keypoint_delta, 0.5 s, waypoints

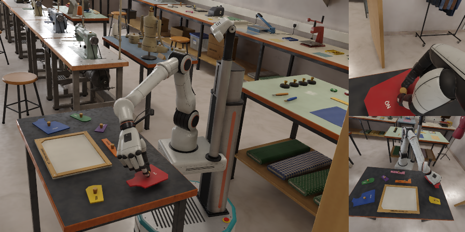R -49 844 1324, 44 89 -7, -8 -4 -100, 4, tips 21 47 177, 23 81 178, 9 64 92, -15 60 81, -31 59 74. Base. Camera 1711, 3 40 92, 100 -8 0

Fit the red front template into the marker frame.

R459483535495499459483499471t501506499i500495498m500500500r500500500l501500500 B500500500
